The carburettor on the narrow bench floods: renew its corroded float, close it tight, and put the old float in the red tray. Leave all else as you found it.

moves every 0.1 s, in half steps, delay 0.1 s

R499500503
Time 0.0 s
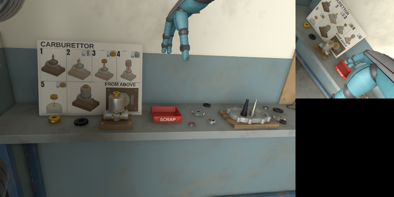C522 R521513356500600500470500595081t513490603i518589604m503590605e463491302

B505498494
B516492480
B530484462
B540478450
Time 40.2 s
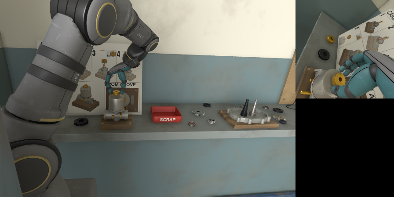C522 R479559419501600499410501544031t513517604i520561605m505561606e479497341

R501502502500644500500
R501502502502642499500
R503500500502640499500
R501498502502634499500e419494457
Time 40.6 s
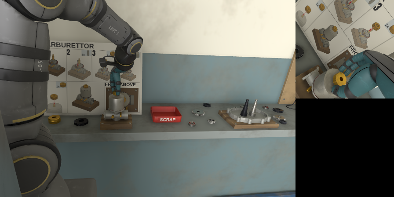C522 R479559418500600499471501596031t513518604i520561605m505561605e462490328

R501496502503628500500
R500498503502624499500e420508500
R500498503502624499500
R501498504502628499500e394528547
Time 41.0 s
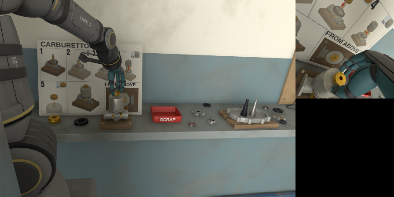C522 R479558418500600499542501591031t513518604i520561605m505561605e449489322

R501500504502634499500
R501504502502640499500
R500508503500644500500
R500510503500644500500
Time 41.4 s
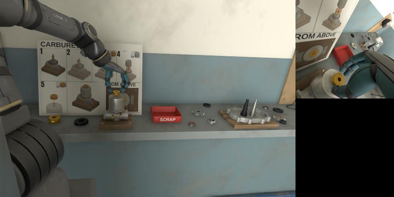C522 R480558418500600500593500536031t513518604i520561605m505561605e431495332

R500508503500644500500
R500506500500644500500
R500504500498644501500
R502502499498630501500
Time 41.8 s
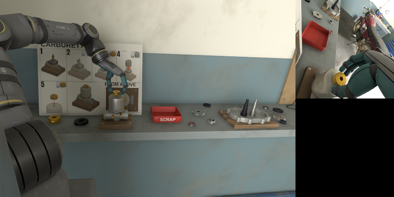C522 R479559419500600501590500456031t513518604i520561605m505561605e422511353

R502500499498588501500
R502498499498546501500
hold
hold
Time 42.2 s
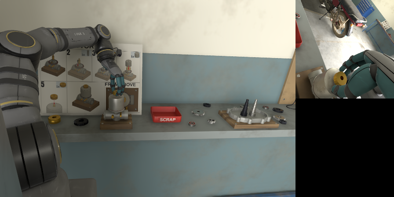C522 R479559419500600500559500419031t513518604i520561605m505561605e429521367

hold
R502498499500498500500t500501500m500499500
R502498499500496500500t500507500i500494500m500494500e500490493
R502500499500492500500t500512500i500489500m500489500
R500500500500486500500t500502500i500499500m500499500
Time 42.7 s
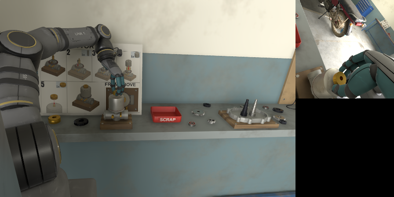C522 R479559419500600500559500419024t513521605i520558605m505558605e430520368

R500500500500472500500t501507498i500498499m500499499
R501500502500454500500t501514495i499495498m500496497
R503498500500422500500t501517494i499492497m500493497
R503498500500392500500t501515495i499492498
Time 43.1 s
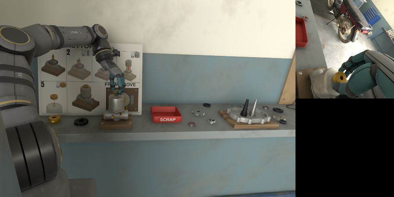C522 R479559419500600500572500431020t513524604i520557605m505556605e427518365

R502496499500370500500t501516495i499491498m500492498e469422382
R502496499500362500500i499492498
R503498500500360500500
R503496500502360499500
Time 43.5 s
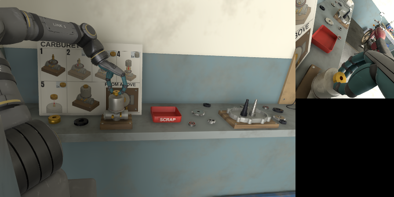C522 R479559419500600500600500495020t513524604i520556605m505556605e422507348

R503496500502360499500
R501496502501362502500
R502500503500368500500
R502502503500374500500
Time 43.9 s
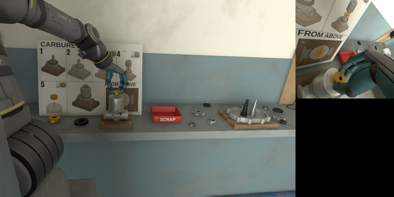C522 R479558418500600500573500568020t514524604i520556605m505556605e436493328

R500500503500380500500
R501498502500382500500
R501496502500380500500
R502494503502374499500
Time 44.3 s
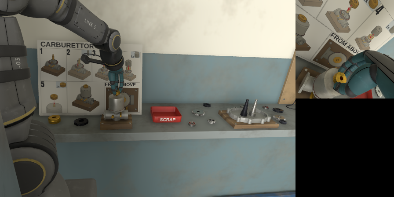C522 R479559418499600499514501599019t512524604i520556605m505556605e452489322

R502492503503380500500
R502492503504414502500
R501494502503454500500
hold
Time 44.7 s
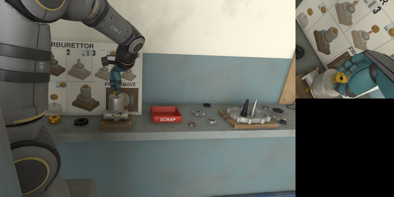C522 R480558419500600500455500589019t512524604i520556605m505556605e463490328

hold
hold
R488486496500506500500
R471476491500514500500
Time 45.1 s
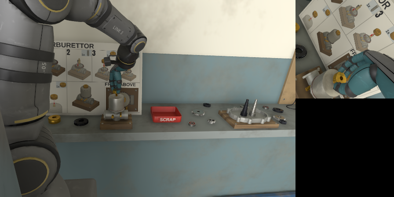C522 R480558418500600500452500588019t512524604i520556605m505556605e464490328

R441490478500524500500
R415518466500530500500
R408560462500534500500
R417592465500534500500
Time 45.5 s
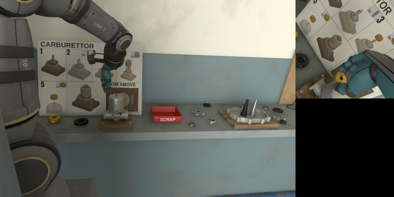C522 R472556416500600500462500592019t512524604i520556605m505556605e456489323

R436618474500536500500
R455628480500536500500
R471624486500536500500
R486610490497534500500
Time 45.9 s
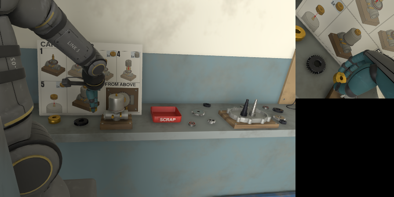C522 R459576410500600500484500599019t512524604i520556605m505556605e450489319

R497582495497532500500
R500552500500526500500t502516495m500492496
R498524504
R497508502
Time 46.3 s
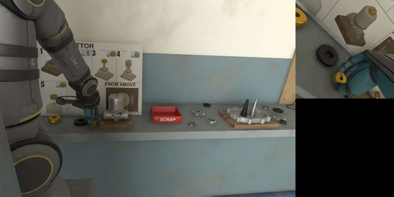C522 R458590409500600500501500600019t512524604i520556605m505556605e456489326

hold
hold
hold
hold
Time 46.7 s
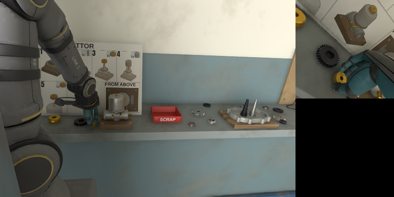C522 R458590410500600500502500600019t512524604i520556605m505556605e457489326

Rt501508498i499496499m500496499
R501498502t499500500i500499500m500499500
R501492502500502500500t500499500i500501500m500501500
R501484502t500499500i500502500m500502500
R501466502500506500500t500499500i500503500m500502500
R502450506500508500500t500498500i500503500m500503500
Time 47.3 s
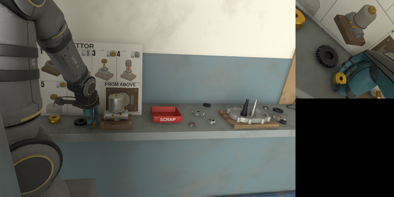C522 R458589410500600500503500600023t512522604i520557605m505557605e456489326

R513432522500510500500t501491500i500508500m500508500
R524424542500512500500t501486500i500513500m500514500
R540416557500512500500t500482500i500517500m500517500
R555414561499514498500t500484500i500515500m500515500
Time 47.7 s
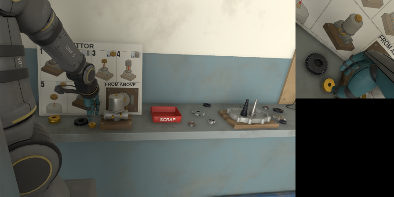C522 R459579412500600500508500600039t513514604i520566605m505566605e451489322

R572412550500514500500
R582414533500514500500
R583430508500514500500
R572454488500512500500
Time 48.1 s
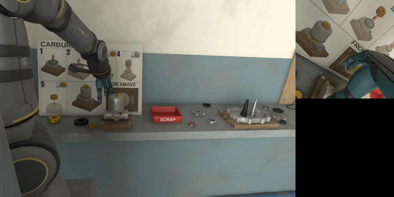C522 R469565421500600500516500599069t513499605i520580605m505580605e453489323

R551492482500510500500
R530524487500508500500
R513544494500506500500
R506544498
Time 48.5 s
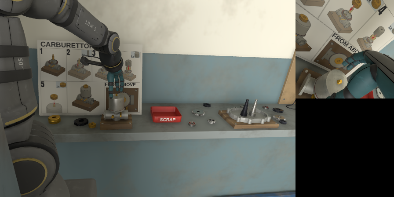C522 R479560419500600500521500598070t513498604i520580605m505581605e453489322

R500530500
R500516500
hold
hold
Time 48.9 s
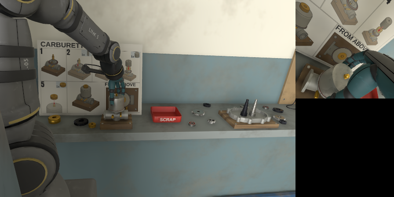C522 R480567419500600500523500597070t513498604i520580605m505581605e455489324

hold
Rt500503500i500497500m500497500
R501500502500498500500t500509500i500491500m500491500
Rt500512500i500488500m500488500
R501500502500496500500t500512500i500488500m500488500
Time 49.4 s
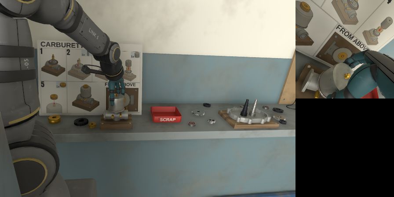C522 R480567419500600500523500597059t513503605i520574605m505575605e455489324

R500500500500496500500t500503500i499499500m500499500
R500500500500496500500t501510500i499497500m500498499
R500500500500496500500t501518499i499494500m500495499
R501498502500496500500t501520499i499492500m500493499
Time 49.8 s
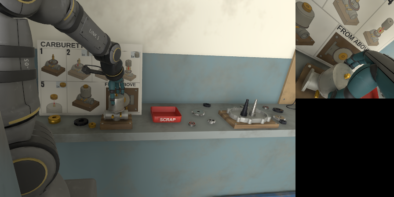C522 R480567418500600500521500598054t513506605i520572605m505572605e455489324

R501488502500496500500t501520497i499489499m500490498
R500476503500496500500
R498452501500494500500
R500434500500490500500
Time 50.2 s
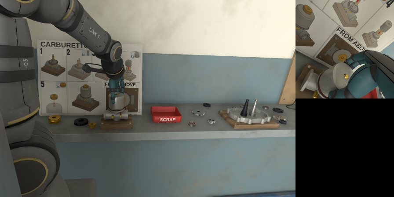C522 R480566419500600500519500598052t513507605i520572605m505571605e455489324

R503420500500488500500
R511420502500486500500
R536438502500484500500
R566464503500484500500
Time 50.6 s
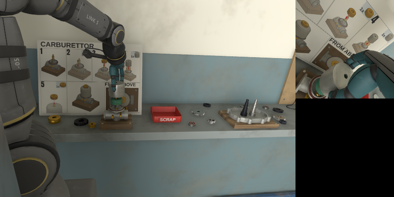C522 R480552419500600500512500599052t513507604i520571605m505571605e452489321

R593506503500484500500
R606542504500484500500
R600578503500484500500
R586600504500484500500
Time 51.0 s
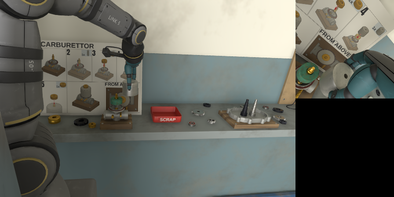C522 R495553419500600500502500600052t513507604i520571605m505571605e459489325

R564616501500484500500
R547622501500486500500
R527614501500486500500
R516598501500490500500e564524521
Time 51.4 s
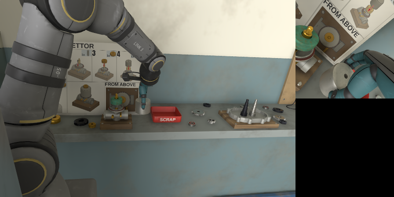C522 R506572419500600500493500600052t513507604i520571605m505571605e472492332

R506570501
R503544500
R500520500502498499500
hold
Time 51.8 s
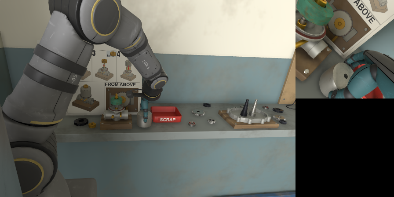C522 R507584419499600500490500599052t513507604i520571605m505571605e481496335

Rt500520498m500491499
R500500500
hold
hold
